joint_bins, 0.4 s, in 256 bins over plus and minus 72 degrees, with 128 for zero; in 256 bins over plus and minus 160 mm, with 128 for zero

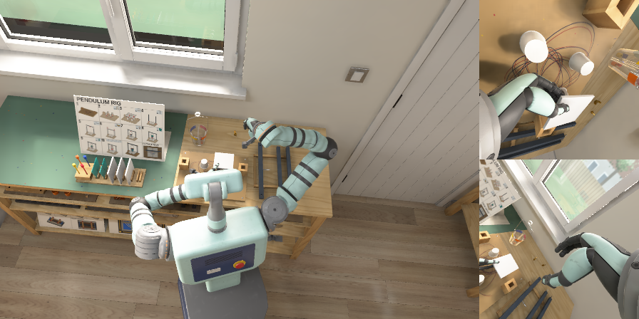R joints 123 84 -41 125 151 -137 123, 382 -202 431, 16 0 -99, 99 0 16, 50, tips 13 8 105, 20 70 105, 5 71 106. L joints 61 22 -62 119 40 -92 -99, 473 -103 81, 76 -64 0, 0 0 100, 1, tips 12 -31 105, 20 -46 105, 5 -45 105. Torso joints 165. Base. Camera -348 122 1486, 50 -20 -84, -27 -96 7

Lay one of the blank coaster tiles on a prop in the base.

128 128 128 128 128 128 128 158 128 128 128 128 128 128 128 128 128 122 130 122 126 105 145 124 0 128 128 128 128 127 128 128 128 128 128 128 128 128
